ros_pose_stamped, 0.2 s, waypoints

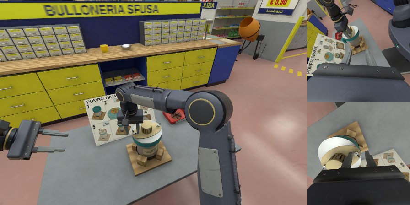R 514 -35 233, 0 0 -100, 19 98 0, 40. L 423 210 348, 8 -86 -51, -91 15 -40, 40. Camera 57 -21 739, 78 -21 -60, -26 -97 0
right_pose: {position: {x: 0.5135, y: -0.0352, z: 0.2334}, orientation: {x: 0.097, y: 0.995, z: 0.001, w: 0.000}}
right_gripper: {position: 0.0397}
left_pose: {position: {x: 0.4231, y: 0.2105, z: 0.3482}, orientation: {x: 0.487, y: -0.719, z: 0.436, w: 0.236}}
left_gripper: {position: 0.0402}

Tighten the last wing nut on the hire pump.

right_pose: {position: {x: 0.5114, y: -0.0419, z: 0.2288}, orientation: {x: 0.098, y: 0.995, z: 0.001, w: -0.001}}
right_gripper: {position: 0.0238}
left_pose: {position: {x: 0.4231, y: 0.2105, z: 0.3483}, orientation: {x: 0.487, y: -0.720, z: 0.435, w: 0.236}}
